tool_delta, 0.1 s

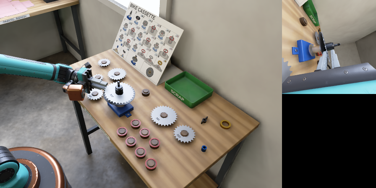R -157 680 772, 92 0 -38, 0 -100 0, 13. Base. Camera 789, 0 69 73, 100 0 0

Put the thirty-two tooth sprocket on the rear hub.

R498508483508494509499 B500500500
